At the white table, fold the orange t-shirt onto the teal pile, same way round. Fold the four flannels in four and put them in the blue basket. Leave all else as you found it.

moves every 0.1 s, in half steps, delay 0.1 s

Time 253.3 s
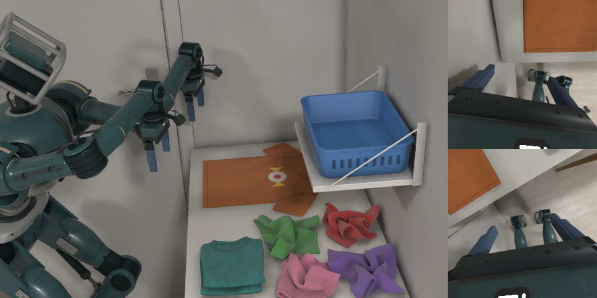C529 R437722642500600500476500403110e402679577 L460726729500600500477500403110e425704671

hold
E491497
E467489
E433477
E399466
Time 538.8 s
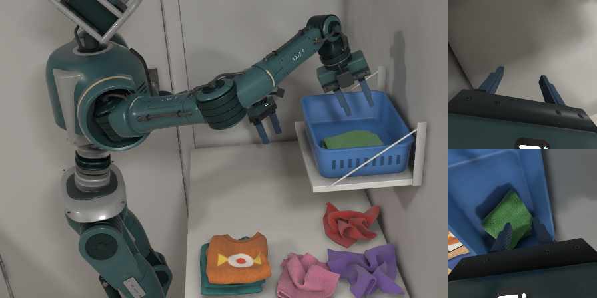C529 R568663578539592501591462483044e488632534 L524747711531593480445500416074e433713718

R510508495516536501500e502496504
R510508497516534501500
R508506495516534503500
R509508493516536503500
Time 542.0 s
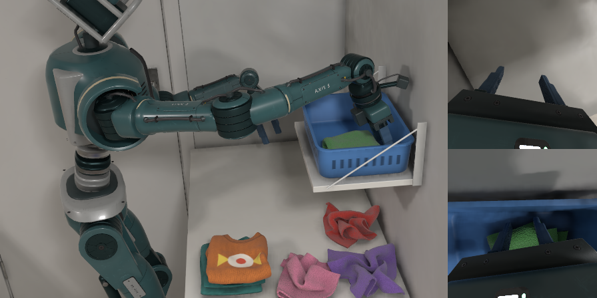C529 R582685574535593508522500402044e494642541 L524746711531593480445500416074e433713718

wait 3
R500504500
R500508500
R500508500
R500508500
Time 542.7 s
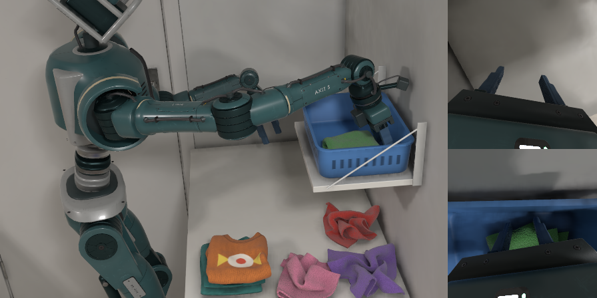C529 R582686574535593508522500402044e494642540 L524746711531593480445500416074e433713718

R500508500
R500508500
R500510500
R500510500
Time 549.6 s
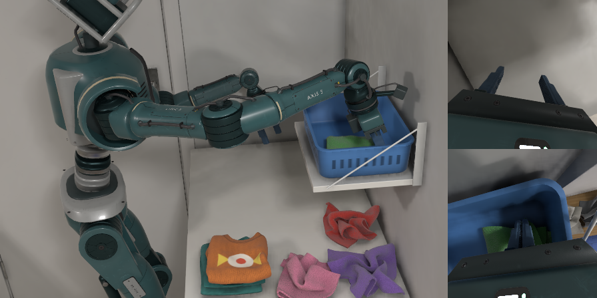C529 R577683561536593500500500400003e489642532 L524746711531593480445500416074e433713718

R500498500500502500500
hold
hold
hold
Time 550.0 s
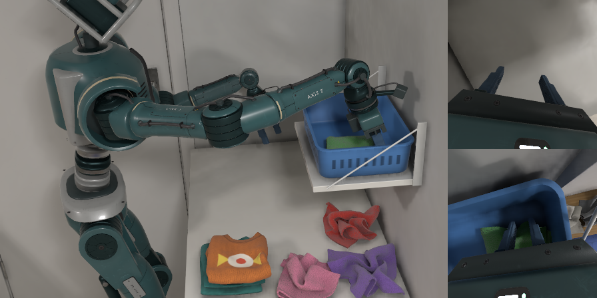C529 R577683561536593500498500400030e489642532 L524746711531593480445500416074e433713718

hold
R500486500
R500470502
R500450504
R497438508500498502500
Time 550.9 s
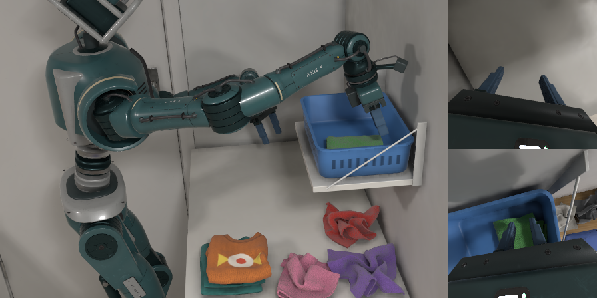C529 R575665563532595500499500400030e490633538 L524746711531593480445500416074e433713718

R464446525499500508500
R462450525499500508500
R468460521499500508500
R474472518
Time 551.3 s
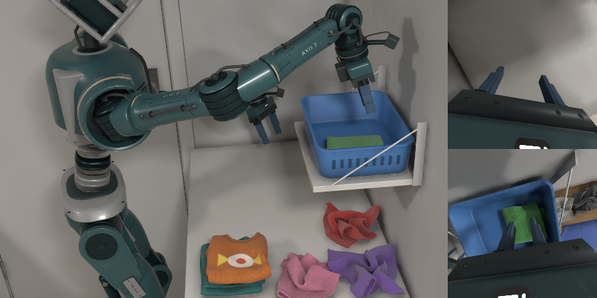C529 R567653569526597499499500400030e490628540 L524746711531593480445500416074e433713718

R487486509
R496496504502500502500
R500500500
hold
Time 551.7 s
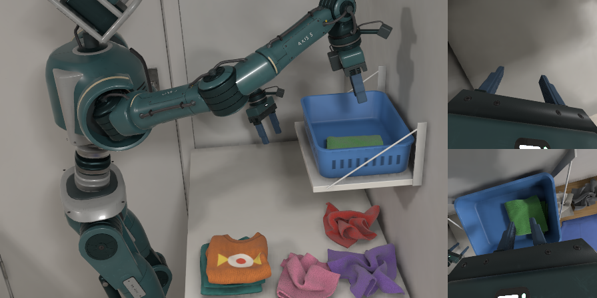C529 R565651570524597500499500400030e490627540 L524746711531593480445500416074e433713718

R498500502500498500514
R483492509500496498500
R464482519501494494500
R441470531501488492500
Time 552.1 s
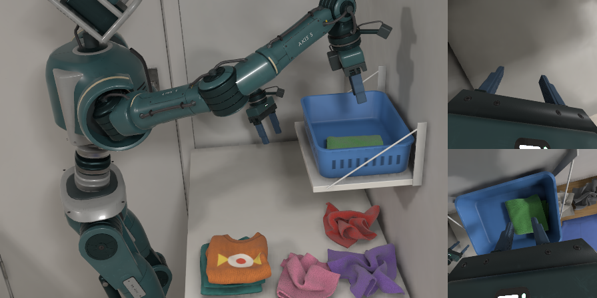C529 R563650571525597501501500400044e488627538 L524747711531593480445500416074e433713718

R424466544501484490500
R415468551501482488500e467494461
R415476553503480486500e467494463
R413482555503478486500
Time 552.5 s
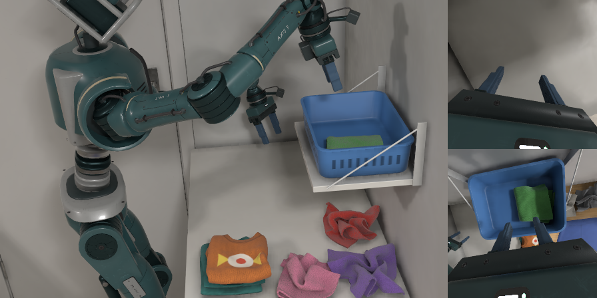C529 R548644580533594504512500401044e482626529 L524747711531593480445500416074e433713718

R415488557503478486500
R418494563503476486500
R424504568503478488500
R432530564501484492500
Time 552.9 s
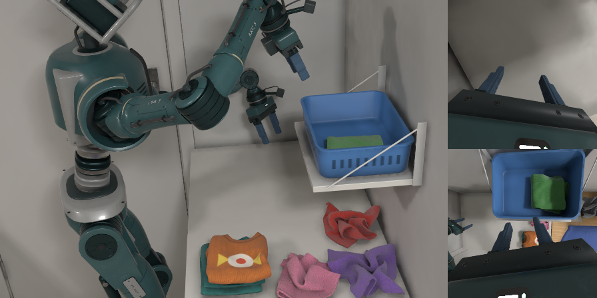C529 R530642592542590512528500404044e478627525 L524746711531593480445500416074e433713718

R443558557500492498500
R454580546500496502500e506512501
R462592539500496504500e508516501
R469594533e510520501
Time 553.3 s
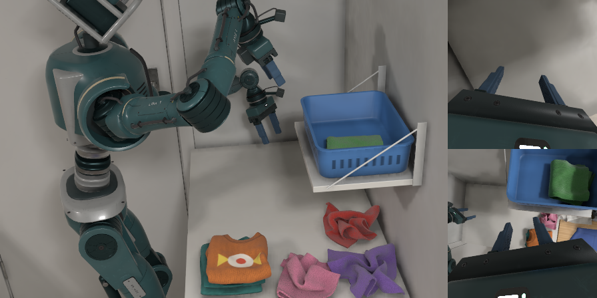C529 R518657604542589514534499406044e480629526 L524747711531593480445500416074e433714718

R473598534e516522505
R477598532502498500500
R479598530502496500500
R483598531500496502500
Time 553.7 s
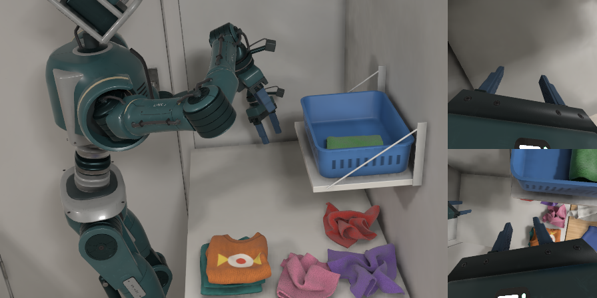C529 R513675610542589515535500406044e483634528 L524746711531593480445500416074e433713718

R489598531
R495598536500496498500
R501596540503496494500e531530531
R506594543505496492500
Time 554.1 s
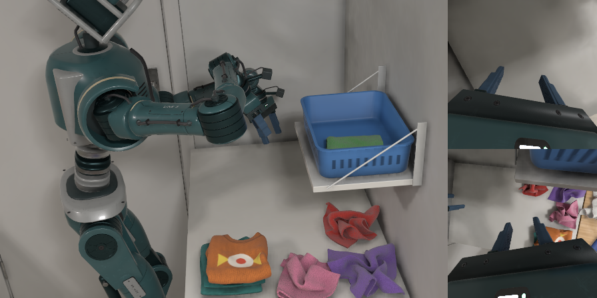C529 R511695617542589516538499407044e490641534 L524747711531593480445500416074e433713718

R514594545505496490500
R520594544505494488500
R526592544507494489500
R533588541507494489500e521552540 Le500500498
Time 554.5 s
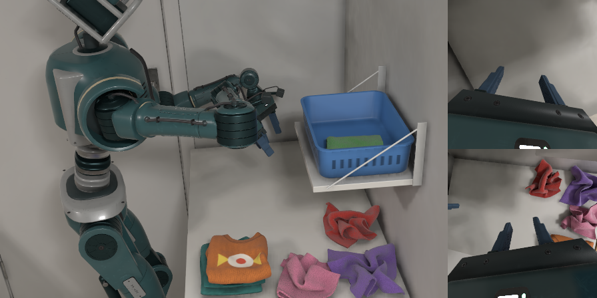C529 R514715626547586521541500409044e496652543 L524747711531593480445500416074e433713718

R537590539505496488500e517554538
R541590534505496488500e511556533
R548588526505494488500e506554529
R561582517505496490500e502546524
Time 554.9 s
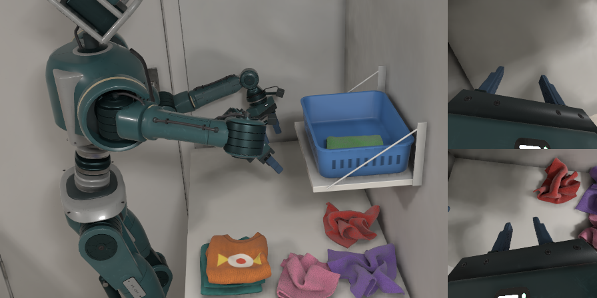C529 R522734634553581526544500410044e499663551 L524747711531593480445500416074e433714718

R571576510e502540526
R582564505e504528528
R586556503
R576542501
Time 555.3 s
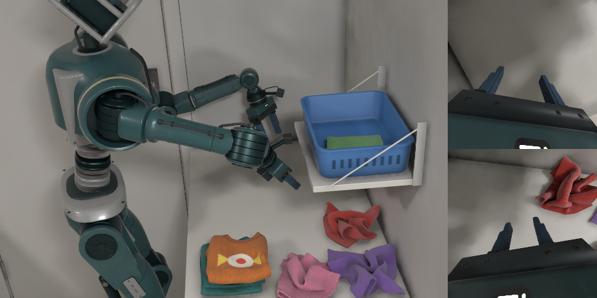C529 R538751637555579528545500411044e499670557 L524747711531593480445500416074e433714718

R558526499
R534510499
hold
hold
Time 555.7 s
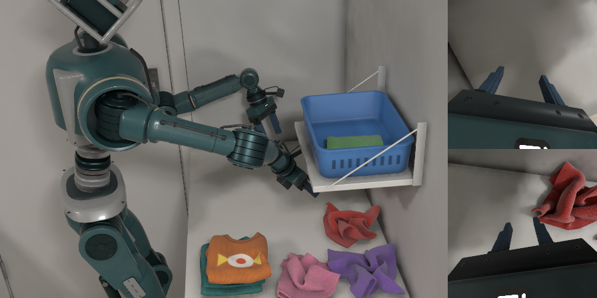C529 R546754637555579528545500411044e500672559 L524746711531593480445500416074e433714718

hold
R508500497500506500497
R517504491498516502497
R525508486498526504500
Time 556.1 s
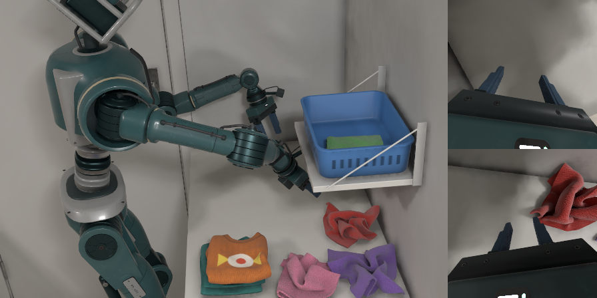C529 R547754636556579525540500409041e500672560 L524746711531593480445500416074e433714718

R529512484497530506500e504504526
R529516484499530506500e504504528
R529518488497528506500
R527524492497524506500
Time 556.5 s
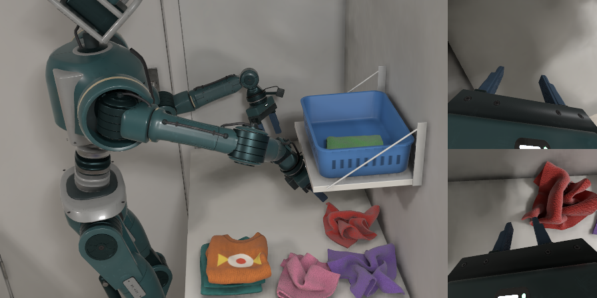C529 R554758633556582512520500402041e500674566 L524746711531593480445500416074e433713718

R525528494500518504500
R521532494500514502500
R516532495500512502500
R512526499500508502500
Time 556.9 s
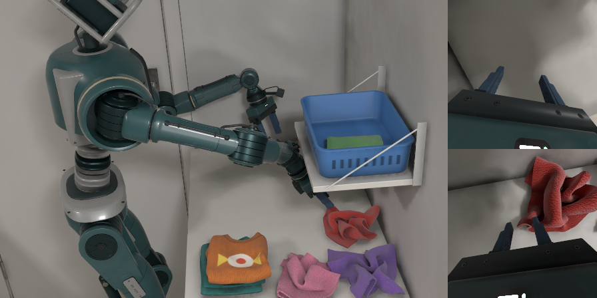C529 R558764632555583505509500400041e499678572 L524746711531593480445500416074e433713718

R506520501500506502500
R504510498
hold
hold
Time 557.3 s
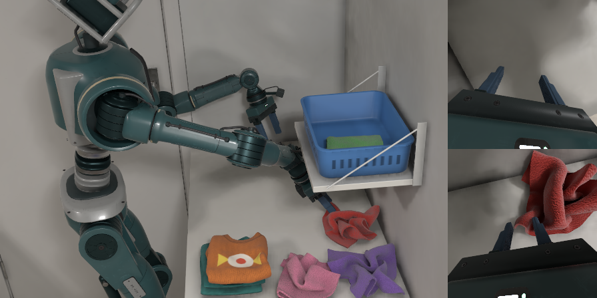C529 R559767632555584503506500400041e499680574 L524746711531593480445500416074e433713718

hold
R500500500500500500490
R500500500500500500490
R500500500500500500490
R500500500500500500490
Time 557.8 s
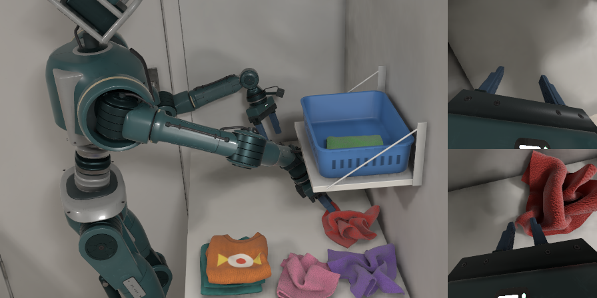C529 R559767632555584503506500400031e499680574 L524746711531593480445500416074e433713718

R500500500500500500490
R500500500500500500490
R500500500500500500491
R500500500500500500495
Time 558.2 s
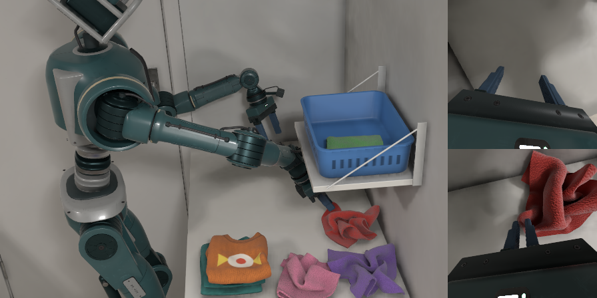C529 R559767632555584503506500400007e499680574 L524746711531593480445500416074e433713718

hold
hold
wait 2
R500500500500500500490
hold
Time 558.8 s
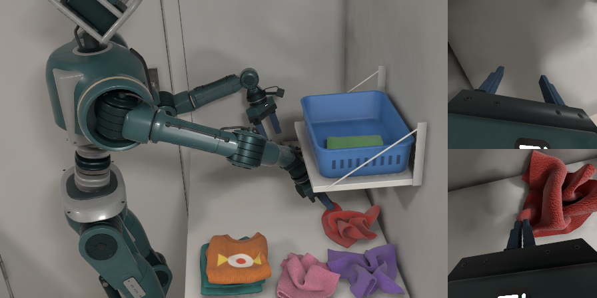C529 R559767632555584503506500400004e499680574 L524746711531593480445500416074e433713718

hold
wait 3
R491492507
R481482514500498498500
R470468523500496496500
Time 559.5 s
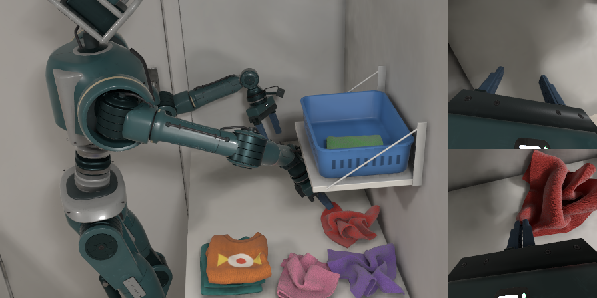C529 R557765633555584504507500400004e499679574 L524747711531593480445500416074e433713718

R461458529501496494500
R457454532501494494500e508474497
R457454530500494496500
R459452531500494496500
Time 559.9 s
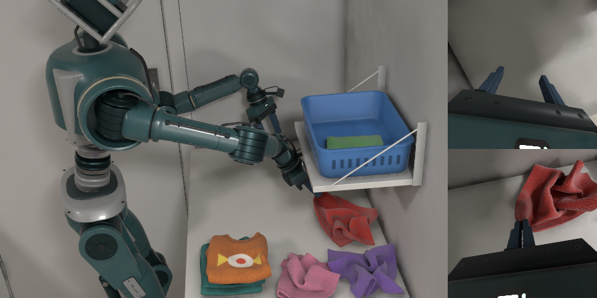C529 R548755640558581507511500401004e500675572 L524746711531593480445500416074e433713718

R457450530500492498500
R459450529500492496500
R459452529500492496500
R459452529500492496500e506476505
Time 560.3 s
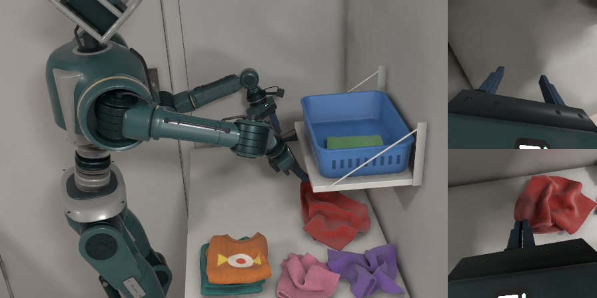C529 R540745645560580510516500401004e501671572 L524747711531593480445500416074e433713718

R459452531500492498500e507470513
R457452530500492498500
R457454530500492500500
R459454533500492500500
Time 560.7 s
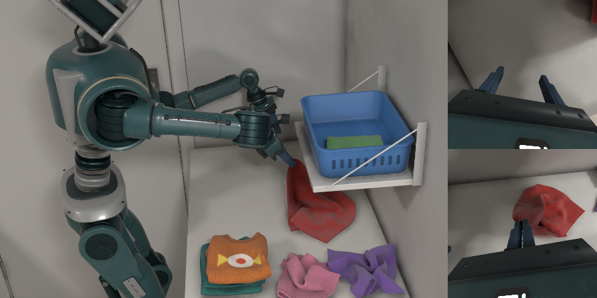C529 R530734652560579514522500402004e503665574 L524746711531593480445500416074e433713718

R459454535500492500500
R459454535500490500500
R459456535500490500500
R467464529
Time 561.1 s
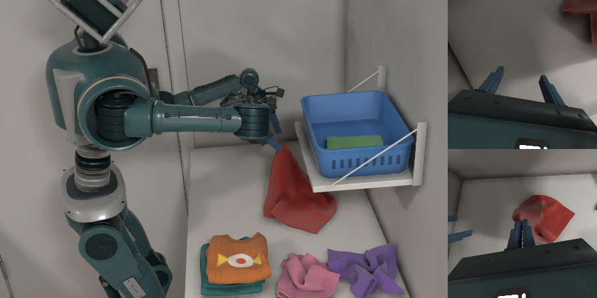C529 R523726658559579517528500404004e503662578 L524746711531593480445500416074e433713718

R476474522500496500500e500484522
R489488511500496500500
R496496504
hold
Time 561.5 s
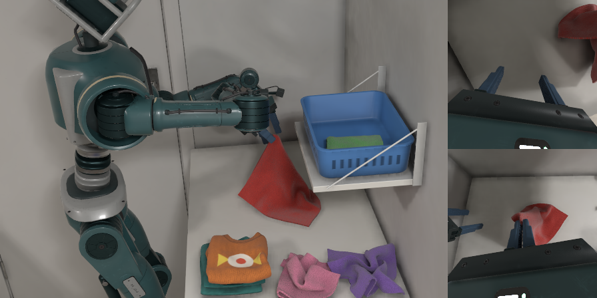C529 R519722661559579519530500405004e503659580 L524746711531593480445500416074e433713718

hold
L500500500
hold
hold
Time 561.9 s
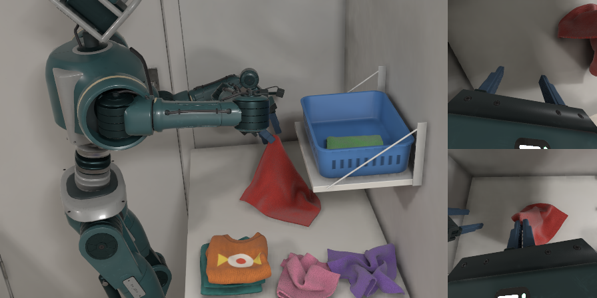C529 R519722661559579519530500405004e503660580 L524747711531593480445500416074e433713718

hold
hold
hold
hold
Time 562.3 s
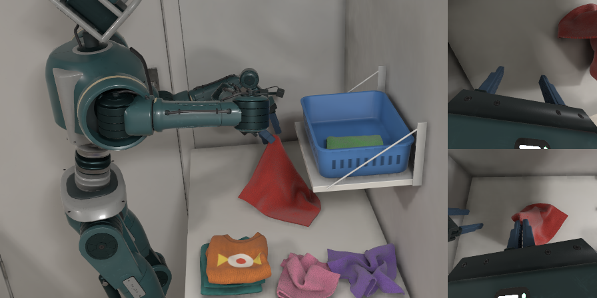C529 R519722661559579519530500405004e503660580 L524747711531593480445500416074e433713718

hold
hold
hold
R491506507498502502500
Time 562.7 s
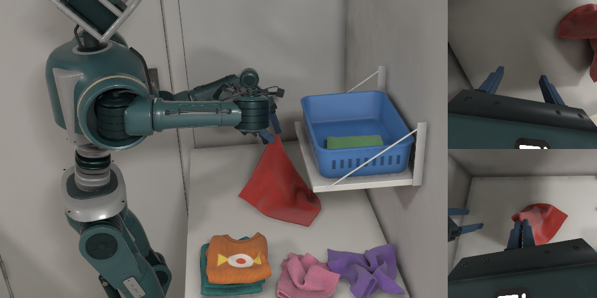C529 R519722661559579519530500405004e503660580 L524747711531593480445500416074e433713718

R483514517498502504500
R470524527497504506500
R461532533499506506500
R457538536497508508500
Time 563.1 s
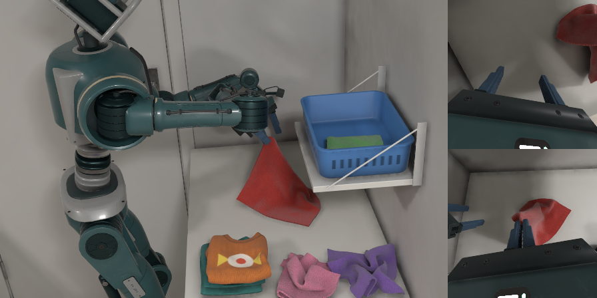C529 R513728667556581515526500403004e502663587 L524747711531593480445500416074e433713718

R459540537497508508500e487524553
R461540535497508508500
R461544533499508508500
R461544531499506508500
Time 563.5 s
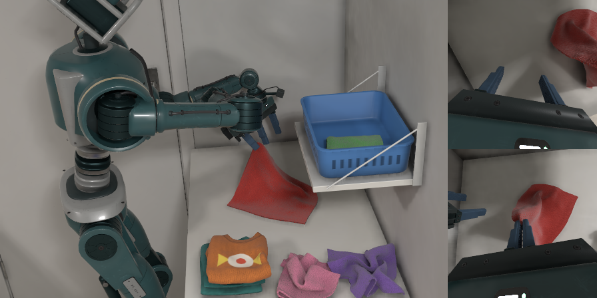C529 R506736673553584511521500402004e499669598 L524747711531593480445500416074e433714718

R463546529499506506500
R466548527499508506500
R466550527499508506500
R466552527499506506500e470532542
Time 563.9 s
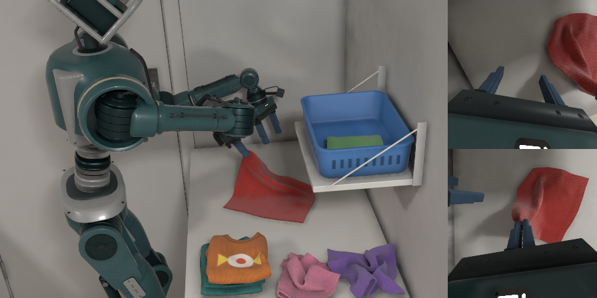C529 R497747680549587507515500401004e493677606 L524747711531593480445500416074e433714718

R468552525499506506500e471528538
R468552525499508506500
R468550525499510506500
R468552525499510506500
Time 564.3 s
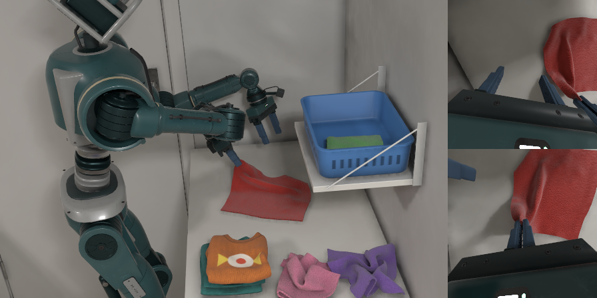C529 R491758685546589503509499400004e486684614 L524747711531593480445500416074e433713718

R470550523499510508500
R474542520501510506500
R481530514502508504500
R489516507500504502500
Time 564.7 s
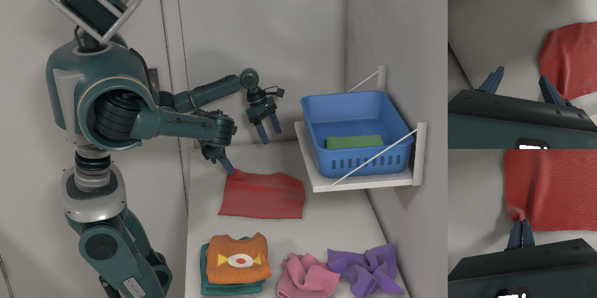C529 R486765689543590501503500400004e479689620 L524747711531593480445500416074e433713718

R496506504
hold
hold
R500500500500500500526
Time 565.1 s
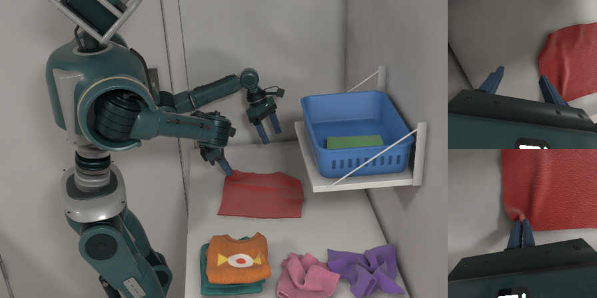C529 R485766689542591501503499400004e478690620 L524747711531593480445500416074e433713718

R500504502
R498508504
R496508504
R498508504
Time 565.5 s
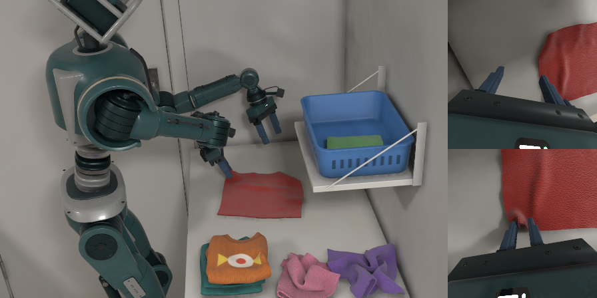C529 R485767690542591501503499400030e477691621 L524747711531593480445500416074e433713718

R500510504
R498508504
R498506502
hold
